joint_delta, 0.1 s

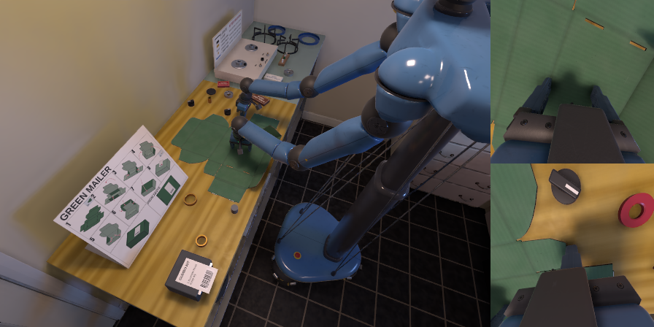R joints 0 37 44 0 -76 -1, 651 -213 14, 9 0 -100, 2 -100 0, 0. L joints -19 23 66 14 -81 -59, 562 -3 18, 7 -27 -96, -97 -23 0, 79. Torso joints 845. Base. Camera 208 802 1003, 23 -57 -79, -91 -41 3

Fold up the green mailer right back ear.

R524497525568473463500 L497494487501517500502 T499 B500500500
